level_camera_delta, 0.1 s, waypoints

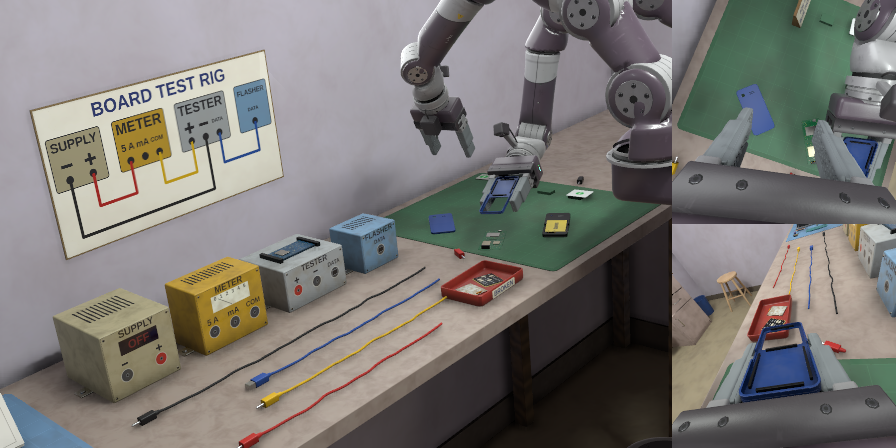R 252 592 1681, -48 35 -81, -83 11 54, 53. L 178 500 1796, 27 88 40, 82 1 -58, 68. Base. Camera 686, -4 33 94, 99 12 0

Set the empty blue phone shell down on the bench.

R506499530492502509490 L520504496500500500500 B500500500
